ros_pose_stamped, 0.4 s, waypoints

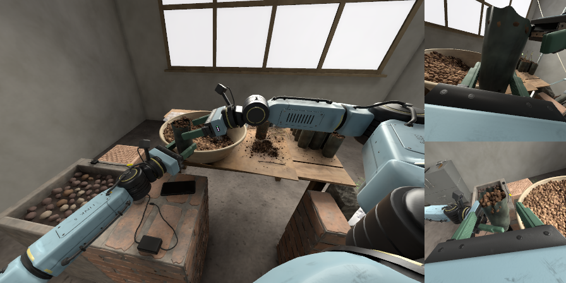R 480 -238 277, 68 62 -38, 68 -74 0, 88. L 508 -226 206, 33 -94 10, -94 -33 0, 59. Camera 94 -51 500, 69 -48 -54, -57 -82 0
right_pose: {position: {x: 0.4799, y: -0.2381, z: 0.2766}, orientation: {x: -0.774, y: -0.302, z: -0.519, w: 0.201}}
right_gripper: {position: 0.0876}
left_pose: {position: {x: 0.5077, y: -0.2261, z: 0.2057}, orientation: {x: 0.545, y: -0.389, z: 0.605, w: 0.430}}
left_gripper: {position: 0.0587}

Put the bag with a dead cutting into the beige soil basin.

right_pose: {position: {x: 0.5034, y: -0.2160, z: 0.2636}, orientation: {x: -0.774, y: -0.302, z: -0.519, w: 0.201}}
left_pose: {position: {x: 0.5075, y: -0.2261, z: 0.2066}, orientation: {x: 0.545, y: -0.388, z: 0.606, w: 0.430}}
left_gripper: {position: 0.0528}
